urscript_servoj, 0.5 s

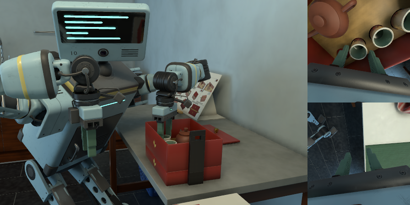R joints -3 114 58 119 115 -96 -13, 411 -337 191, 1 0 -100, 88 -48 1, 41. L joints 141 23 -92 116 106 -87 96, 404 49 114, 0 0 -100, 8 -100 0, 51. Torso joints 301. Base. Camera 955 -837 479, -55 81 -22, 83 56 1
servoj([-0.0476, 1.9834, 1.0130, 2.0826, 2.0126, -1.6749, -0.2243]) # right
rq_move(161) # right
servoj([2.4614, 0.4083, -1.6095, 2.0229, 1.8556, -1.5266, 1.6781]) # left
rq_move(137) # left
set_torso([0.301])
set_base([0.000, 0.000, 0.0000])

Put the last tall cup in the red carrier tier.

servoj([2.5482, 0.4287, -1.5243, 1.9622, 1.9779, -1.6274, 1.6282]) # left
